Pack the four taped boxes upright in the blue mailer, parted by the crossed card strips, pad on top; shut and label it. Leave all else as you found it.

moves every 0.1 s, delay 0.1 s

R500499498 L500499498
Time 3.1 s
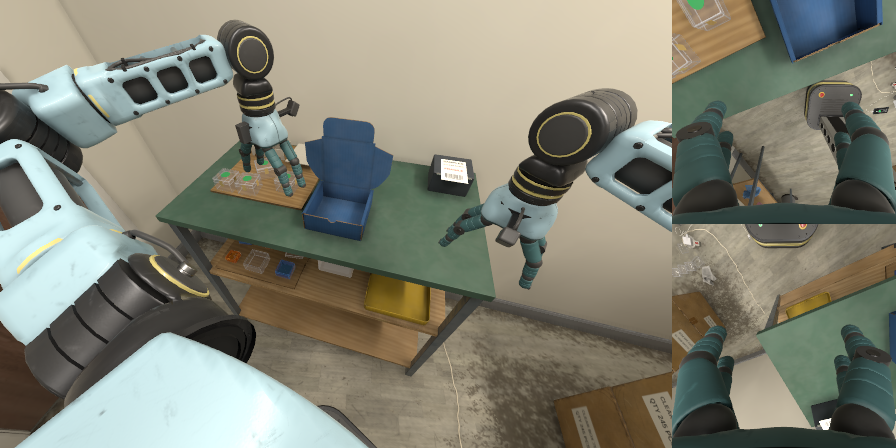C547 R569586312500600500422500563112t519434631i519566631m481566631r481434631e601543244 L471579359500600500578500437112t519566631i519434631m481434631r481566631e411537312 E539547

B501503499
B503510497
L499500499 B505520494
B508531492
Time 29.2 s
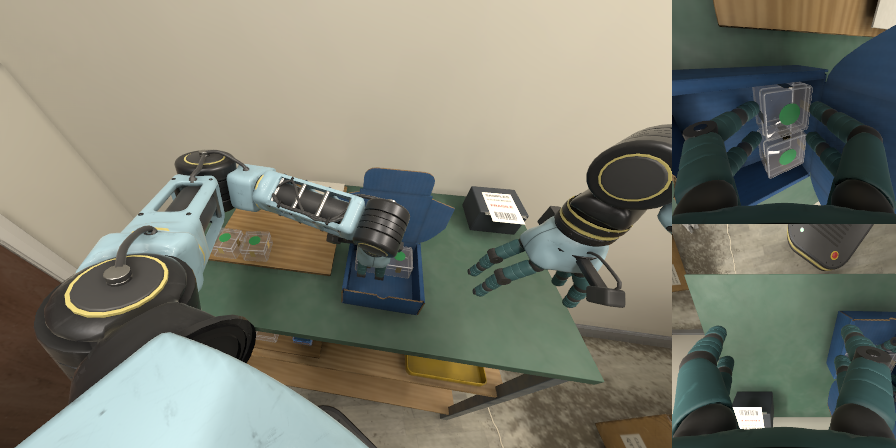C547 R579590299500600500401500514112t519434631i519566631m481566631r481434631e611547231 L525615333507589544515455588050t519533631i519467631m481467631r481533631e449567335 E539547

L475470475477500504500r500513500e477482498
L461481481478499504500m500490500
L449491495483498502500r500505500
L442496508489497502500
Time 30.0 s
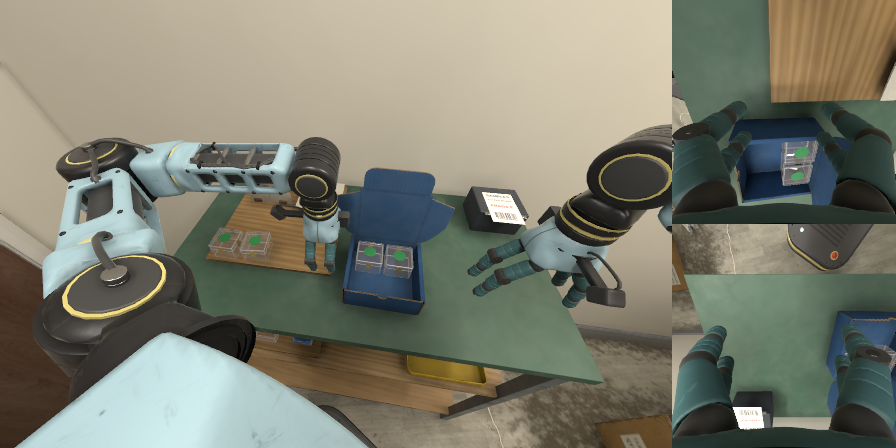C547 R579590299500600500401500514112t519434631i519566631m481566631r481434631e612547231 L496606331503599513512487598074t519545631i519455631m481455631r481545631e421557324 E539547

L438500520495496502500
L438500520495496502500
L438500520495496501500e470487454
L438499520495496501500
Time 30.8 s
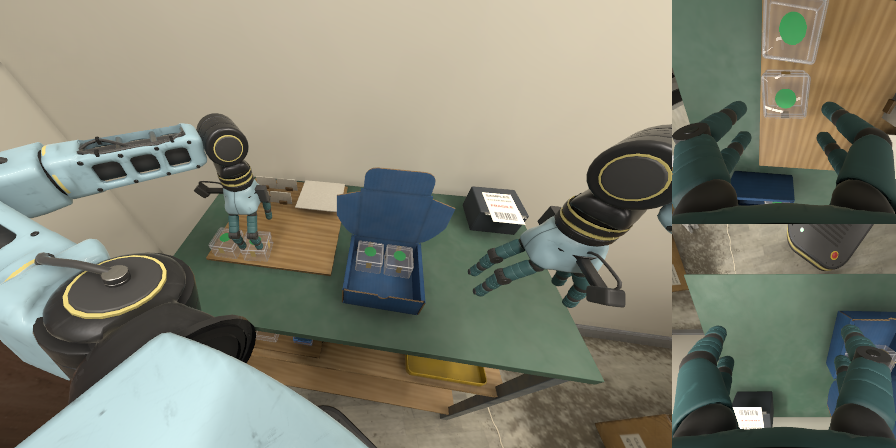C547 R579590299500600500401500514112t519434631i519566631m481566631r481434631e612547231 L457607345501600500504500600074t519545631i519455631m481455631r481546631e399547295 E539547

hold
L500499499
hold
L500501499
L500509498500501501500
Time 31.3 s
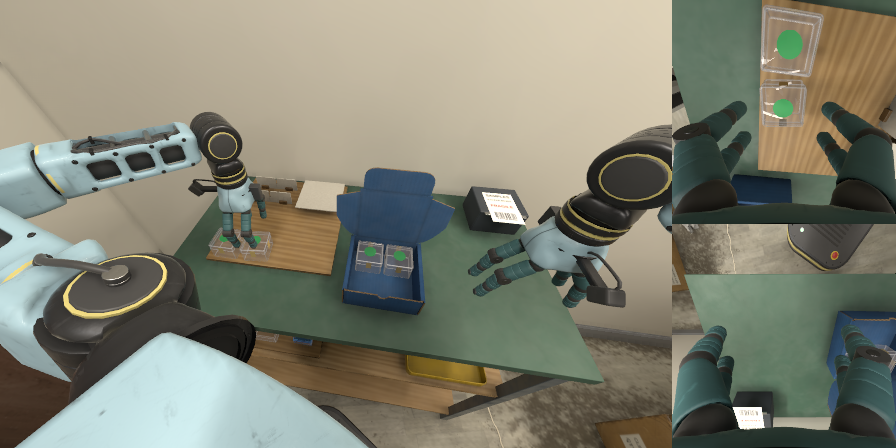C547 R579590299500600500401500514112t519434631i519566631m481566631r481434631e612547231 L455607345500600500504500600074t519545631i519455631m481455631r481546631e398546294 E539547

L501518498500502500500
L501524498
L500524498501501500500
L500521498
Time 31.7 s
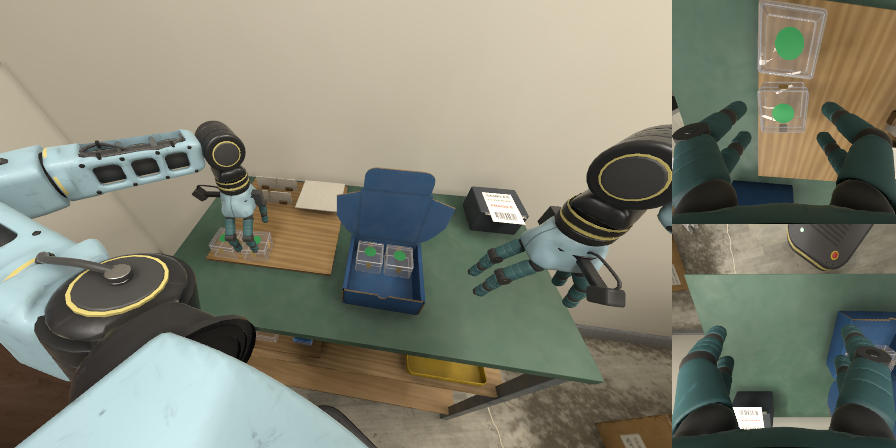C547 R579590299500600500401500514112t519434631i519566631m481566631r481434631e612547231 L455613345500600499506501600074t519545631i519455631m481455631r481546631e398546295 E539547

L500516498
L500510498
hold
hold
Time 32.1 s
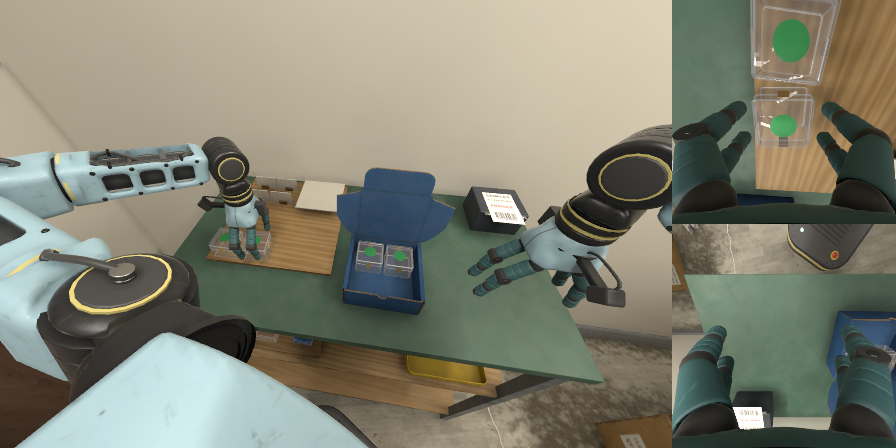C547 R579590299500600500401500514112t519434631i519566631m481566631r481434631e612547231 L455618345500600500506500600074t519545631i519455631m481455631r481546631e399546295 E539547

L500500499t500495500i500506500m500506500r500495500
hold
Lt500495500r500495500
Lt500495500i500505500m500505500r500495500
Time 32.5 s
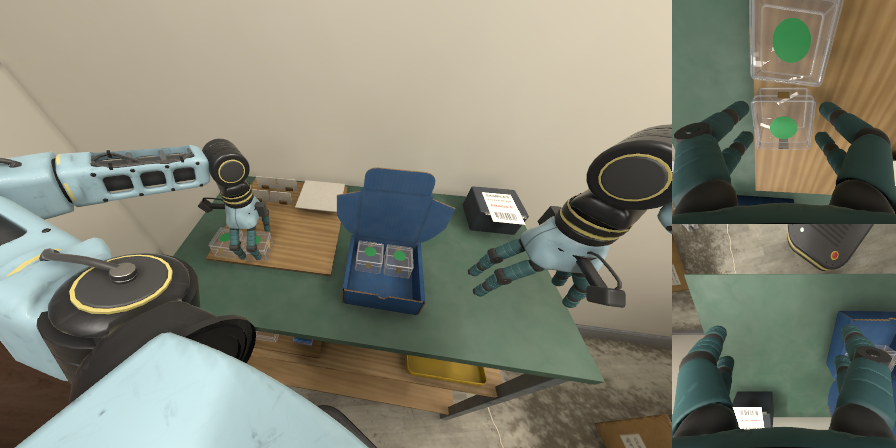C547 R579590299500600500401500514112t519434631i519566631m481566631r481434631e612547231 L455618345500600500506500600066t519541631i519459631m481459631r481542631e399546295 E539547

Lt500495500i500505500m500505500r500495500
Lt500495500i500505500m500505500r500495500
Lt500500501i500501500m500501500r500499500
Lt500497500i500506500m500505500r500495500
Lt500493499i500511499m500511499r500489499
Lt500490498i500515498m500515498r500485498
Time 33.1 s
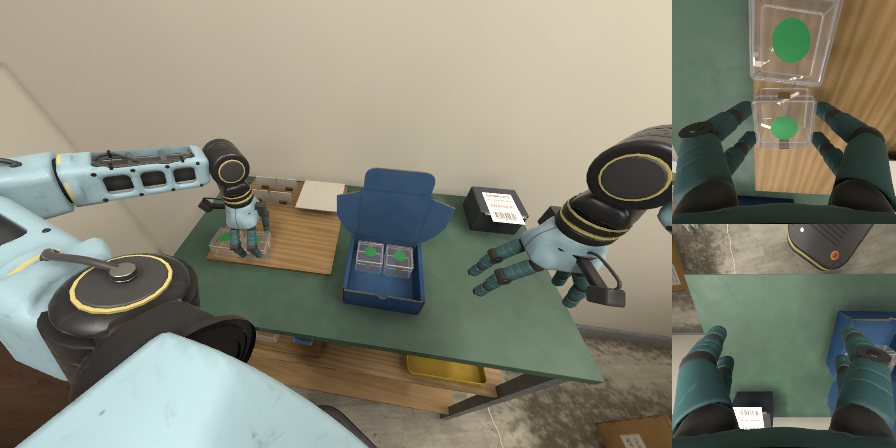C547 R579590299500600500401500514112t519434631i519566631m481566631r481434631e612547231 L455618345500600500506500600058t519537631i519463631m481463631r481538631e399546295 E539547

hold
hold
L500478499
L502458498500499500500e498504496
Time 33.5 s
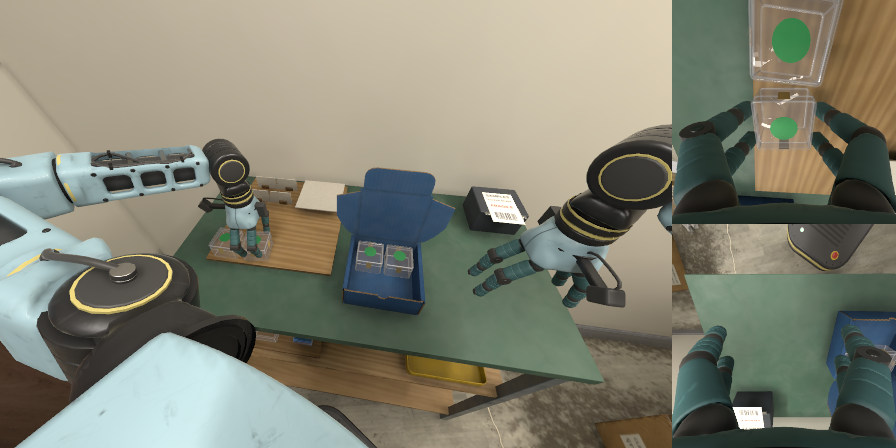C547 R579590299500600500401500514112t519434631i519566631m481566631r481434631e612547231 L455618345500600500506500600057t519536631i519463631m481463631r481537631e399546295 E539547

L511452494500494500500
L523460487500487500500
L539476480500479500500
L551488475500472500500
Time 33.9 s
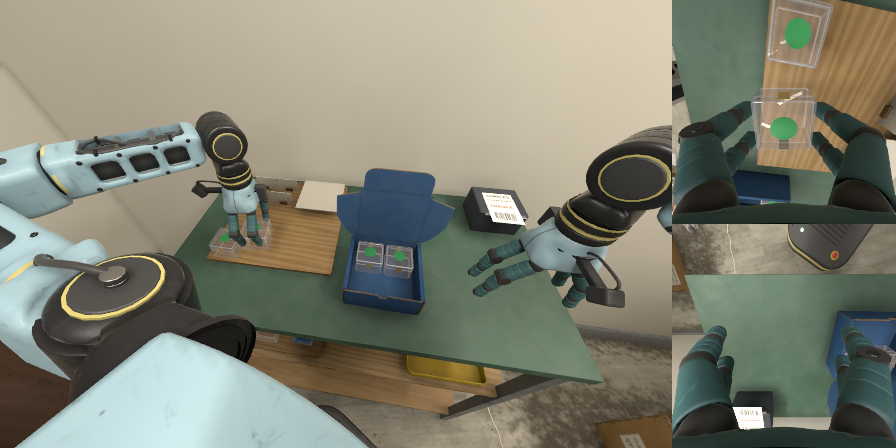C547 R579590299500600500401500514112t519434631i519566631m481566631r481434631e612547231 L459605343500600501497499600057t519536631i519463631m481463631r481537631e399547295 E539547

L558496471499469500500
L560499469499467500500
L561499469499467499500
L561500469500466499500
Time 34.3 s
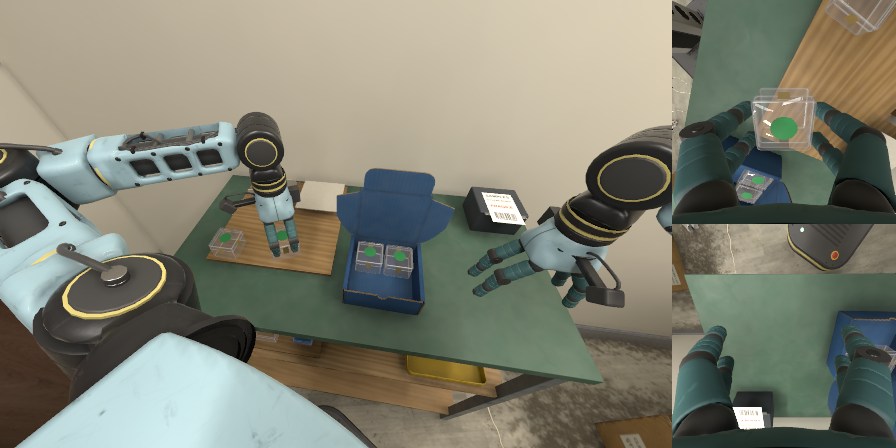C547 R579590299500600500401500514112t519434631i519566631m481566631r481434631e612547231 L478603334499600500463499593057t519536631i519463631m481464631r481537631e404550307 E539547

L562500469500466499500
L562500471500466499500
L563500473500467499500
L564500477500467499500e568517538
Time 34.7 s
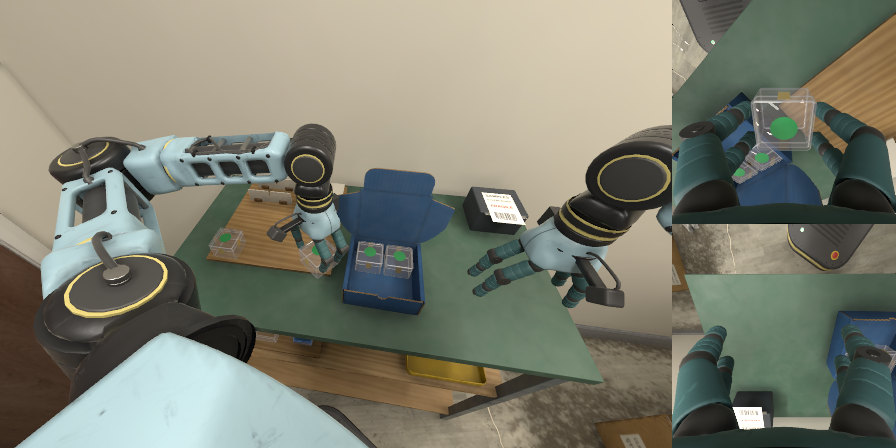C547 R579590299500600500401500514112t519434631i519566631m481566631r481434631e612547231 L500603324499600500427499569057t519536631i519463631m481464631r481537631e425558327 E539547

L565500481500467499500
L566500485500466499500
L567500487500466499500
L563500488500468499500
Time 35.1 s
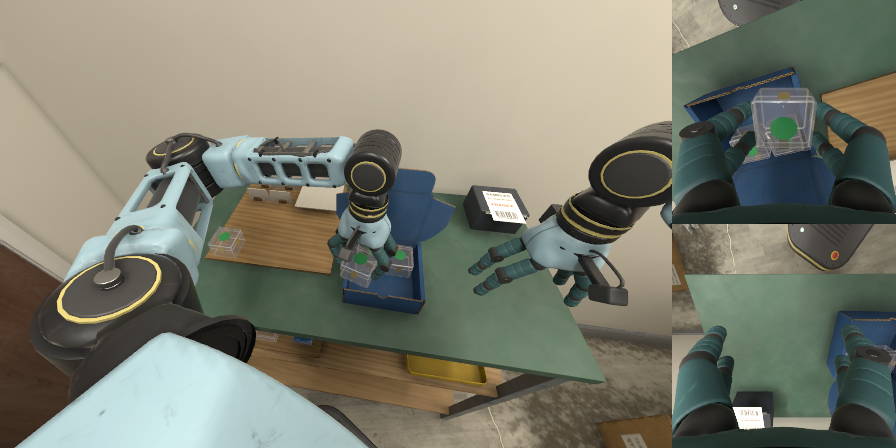C547 R579589299500600500401500514112t519434631i519566631m481566631r481434631e611546231 L519602319499600500409499541057t519536631i519463631m481464631r481537631e443560335 E539547

L545500491500477499500
L525500495
L508500498
hold
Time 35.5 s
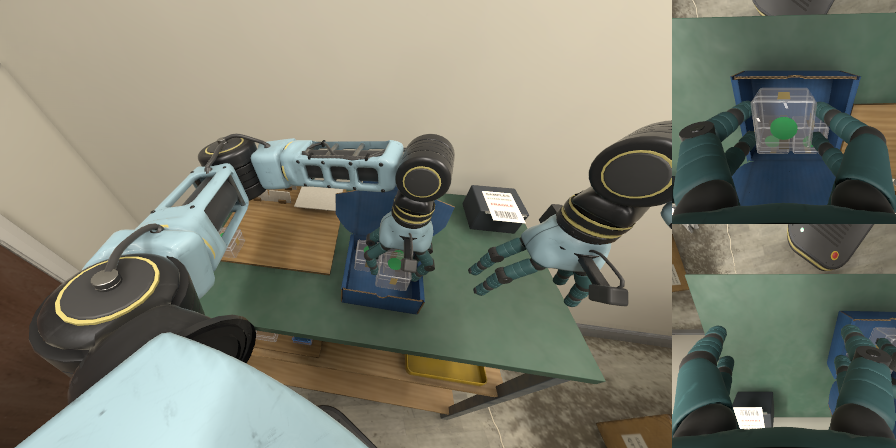C547 R578589299500600500401500514112t519434631i519566631m481566631r481434631e611546231 L533602317499600500402499517057t519536631i519463631m481464631r481537631e461562337 E539547

hold
hold
hold
L500511499
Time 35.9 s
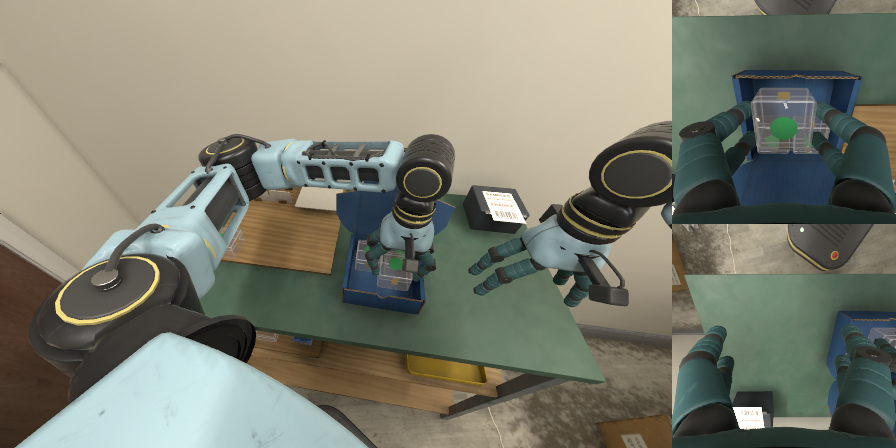C547 R579589299500600500401500514112t519434631i519566631m481566631r481434631e611546231 L533602317500600500401500517057t519536631i519463631m481464631r481537631e461562337 E539547

L500523499500501500500
L499534500
L499537500
L499533499
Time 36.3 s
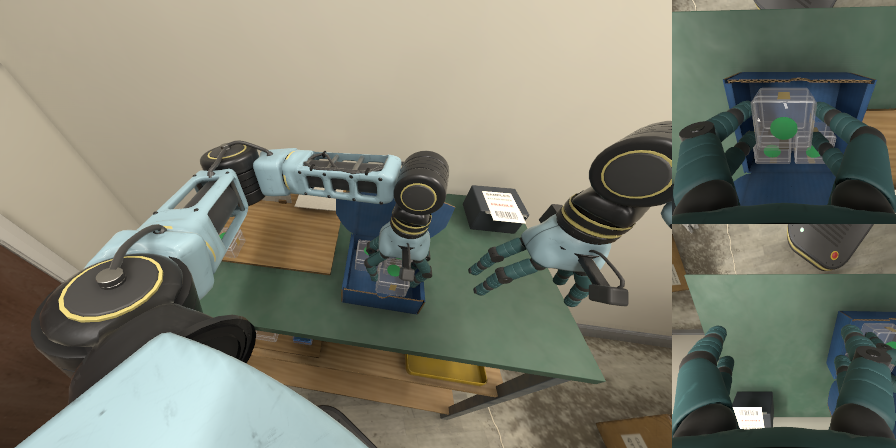C547 R579589299500600500401500514112t519434631i519566631m481566631r481434631e611546231 L533610317500600500402500518057t519536631i519463631m481464631r481537631e461564337 E539547

L499526498t500494500i500511499m500511499r500490499
L500516498t500498500i500504500m500504500r500497500
Lt500501500i500499500m500499500r500501500
L500502499t500503500i500497500m500497500r500503500
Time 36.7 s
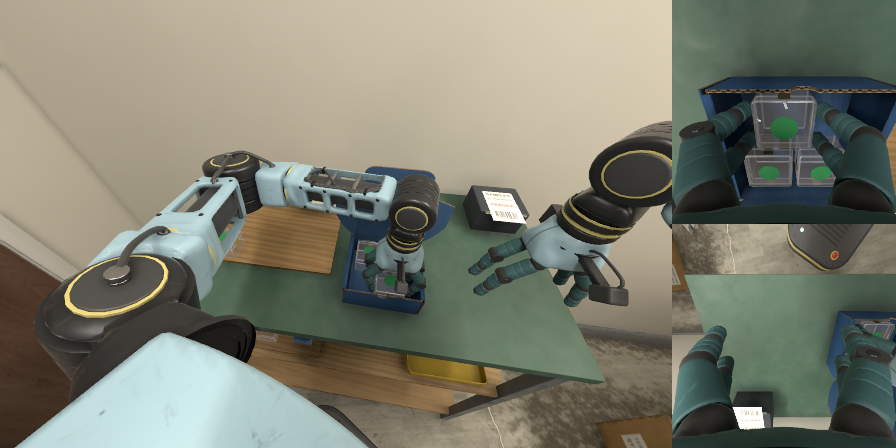C547 R579589299500600500401500514112t519434631i519566631m481566631r481434631e611546231 L533619317500600500402500518059t519537631i519462631m481463631r481538631e460569336 E539547

Lt500504500i500496500m500496500r500504500
hold
Lr500502500
hold
L499499499500500499500
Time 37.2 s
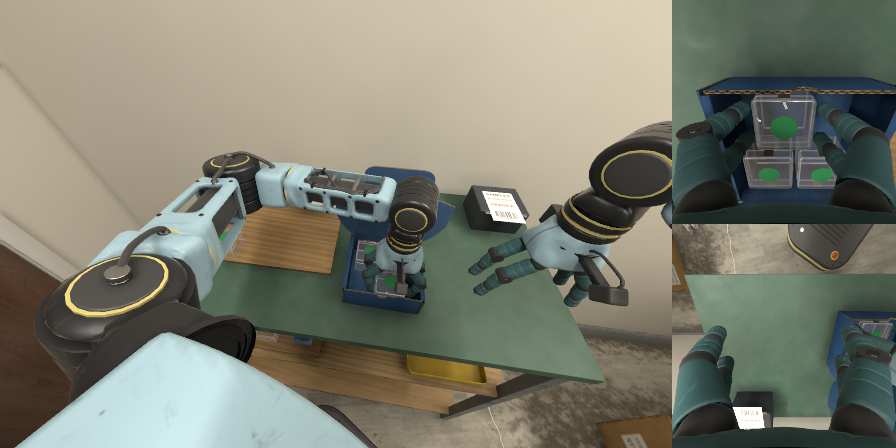C547 R579589299500600500401500514112t519434631i519566631m481566631r481434631e611546231 L533619317500600500402500518066t519541631i519459631m481459631r481541631e460569336 E539547

L498497499499500493500
L497495500498500486500
L496493500497500480500
L495493500496500478500
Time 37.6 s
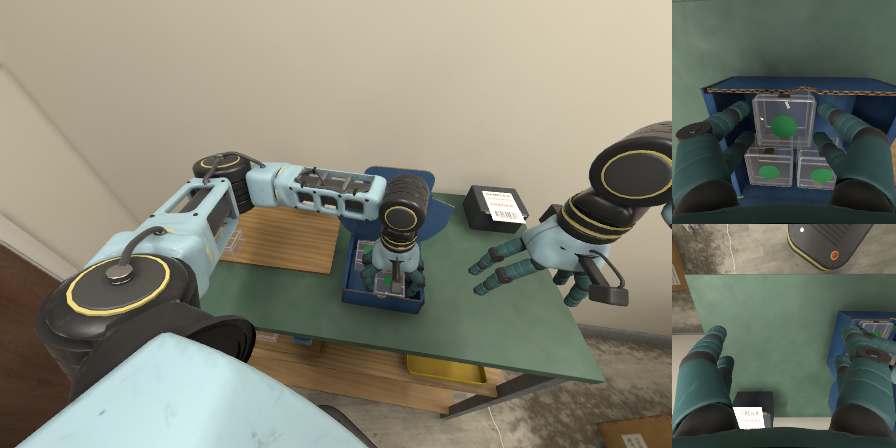C547 R579589299500600500401500514112t519434631i519566631m481566631r481434631e611546231 L533618317512599498402512518066t519541631i519459631m481459631r481541631e452569336 E539547

L496493499496500479500
L499493499496500481500
L503494499497500484500
L507495498498500486500e481495494
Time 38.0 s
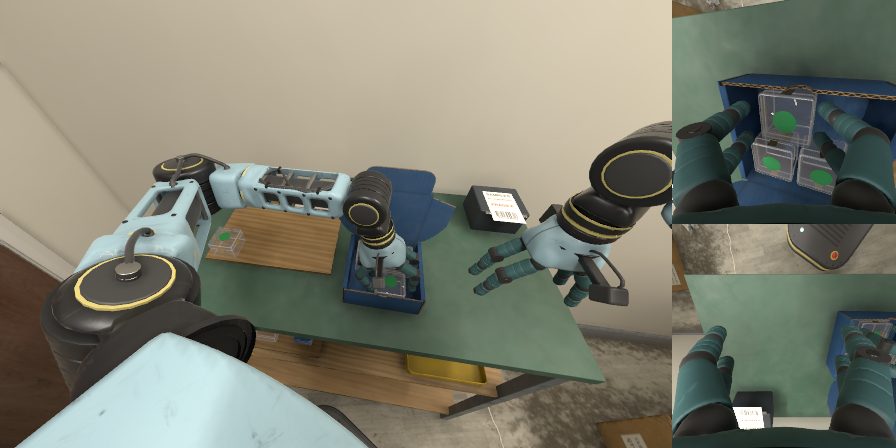C547 R579589299500600500401500514112t519434631i519566631m481566631r481434631e611546231 L533616317532595494407533517067t519541631i519459631m481459631r481541631e442568333 E539547

L509496497498500488500
L510496497498500490500
L507498498499500493500
hold
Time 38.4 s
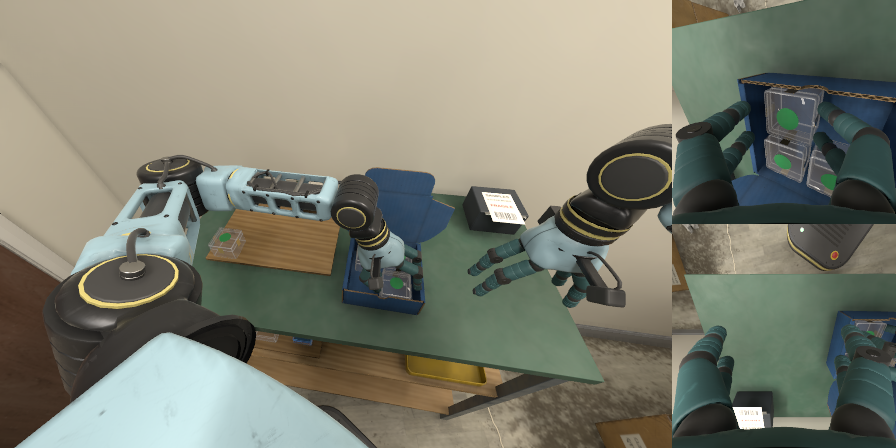C547 R579590299500600500401500514112t519434631i519566631m481566631r481434631e611547231 L536615317545589492413546516067t519541631i519459631m481459631r481541631e436568331 E539547

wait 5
L500500498
hold
hold
hold
L492484500500500504500
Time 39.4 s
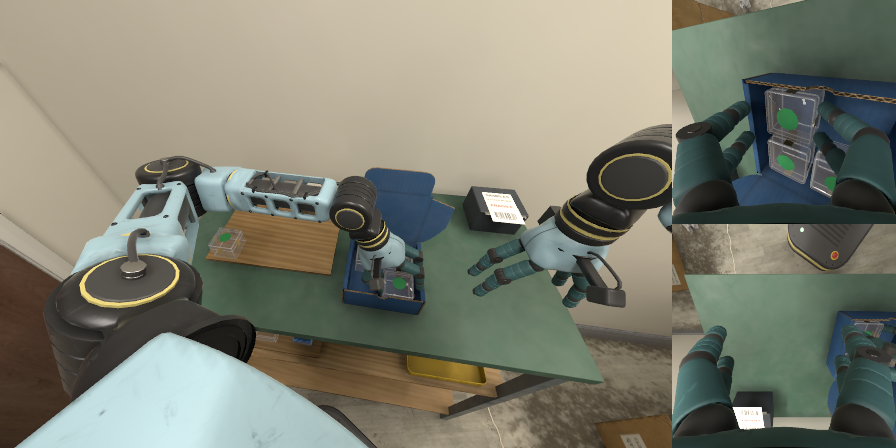C547 R579590299500600500401500514112t519434631i519566631m481566631r481434631e611547231 L537615316546588492413547516067t519541631i519459631m481459631r481541631e436568331 E539547

L485470502502501510500t500504500i500496500m500495500r500504500
L477468504504502519500
L470477506506505525500
L458488511507513522500
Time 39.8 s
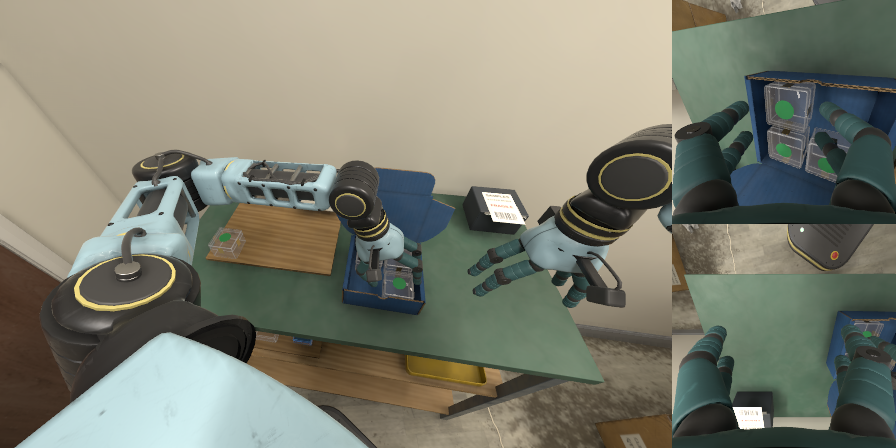C547 R579590299500600500401500514112t519434631i519566631m481566631r481434631e612547231 L532608317535594494408535518073t519545631i519456631m481455631r481544631e438564333 E539547

L446494516506523515500
L436498520505529508500
L430499521505532505500
L429500521505533503500
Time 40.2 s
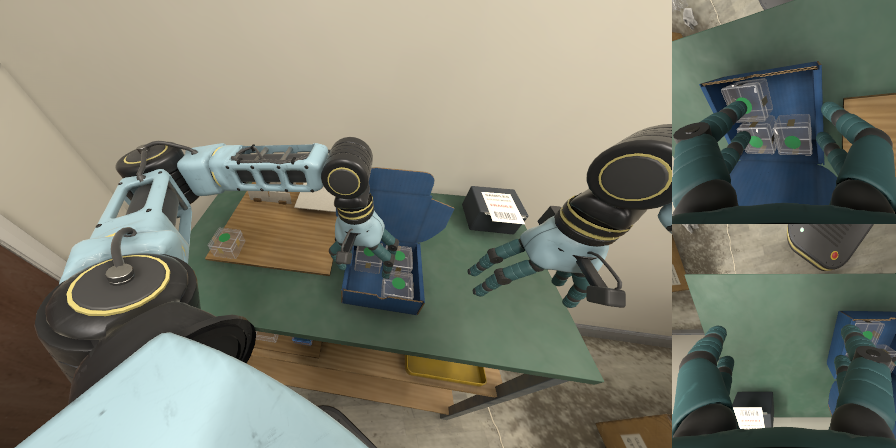C547 R579590299500600500401500514112t519434631i519566631m481566631r481434631e611547231 L514606323518598494411518542074t519545631i519455631m481454631r481545631e425559327 E539547

L429500521504534504500
L430500521504534504500
L430500521504533504500
L430500521505533504500e465480453
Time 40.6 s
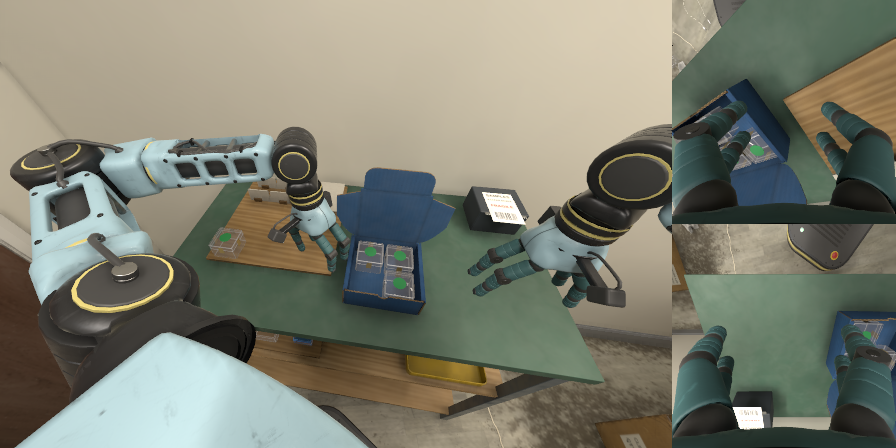C547 R579590299500600500401500514112t519434631i519566631m481566631r481434631e612547231 L494606329513599493430514570074t519545631i519455631m481454631r481545631e412553316 E539547

L430499521505533504500
L430499520505533504500
L430500520504533504500
L429500520504534504500
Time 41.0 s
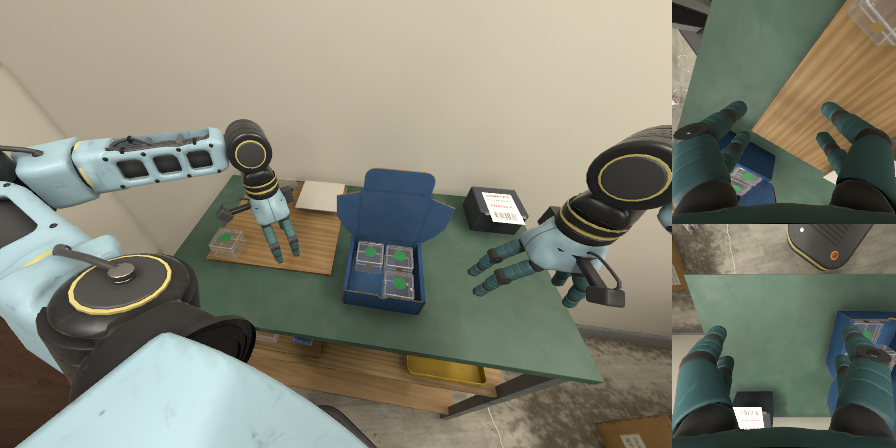C547 R579590299500600500401500514112t519434631i519566631m481566631r481434631e612547231 L471606337508600495460508591074t519545631i519455631m481454631r481545631e401547300 E539547

L429500521504534504500
L429499521505534504500
L433499519505531504500e493497472
L451499513504522503500e495500480
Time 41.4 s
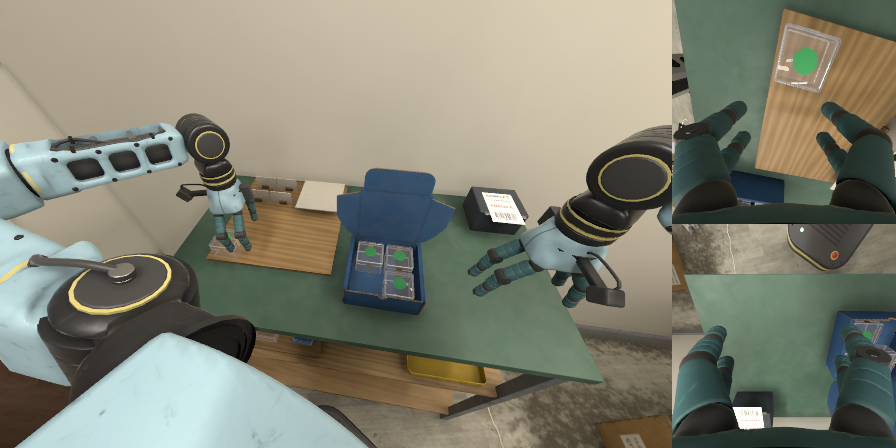C547 R579590299500600500401500514112t519434631i519566631m481566631r481434631e612547231 L445607345502600498502502600074t519545631i519455631m481454631r481545631e396542285 E539547

L472500506502512502500e497501489
L489499502
hold
hold
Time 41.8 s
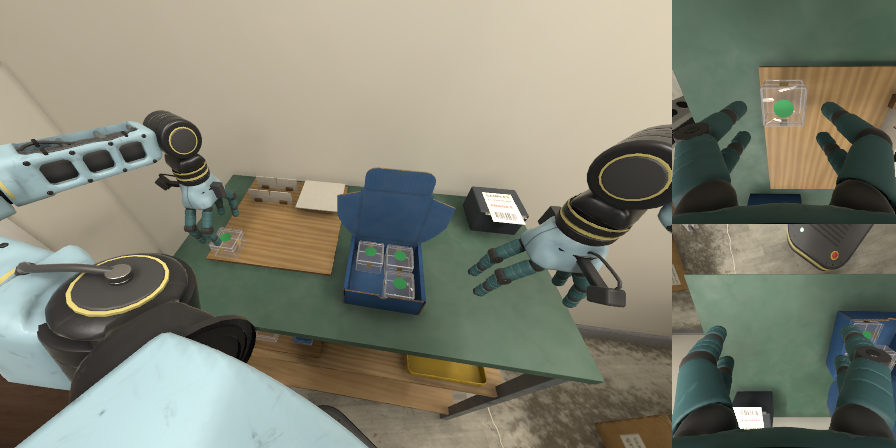C547 R579590299500600500401500514112t519434631i519566631m481566631r481434631e612547231 L436607347501600500516500599074t519545631i519455631m481454631r481545631e396542283 E539547

hold
hold
L501509498
L502518498
L503524497
